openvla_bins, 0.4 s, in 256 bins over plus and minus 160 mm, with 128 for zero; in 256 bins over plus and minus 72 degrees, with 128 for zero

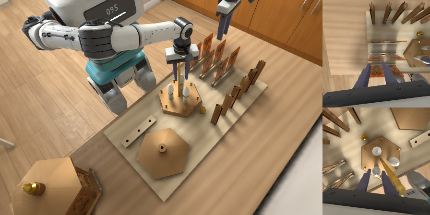R 94 -145 846, 8 51 85, -99 15 0, 40. L 290 -349 848, 8 51 86, -62 70 -36, 40. Base. Camera 781, -8 -51 -85

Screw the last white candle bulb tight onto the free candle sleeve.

126 128 128 124 104 89 79 128 128 128 128 128 128 80 128 128 128
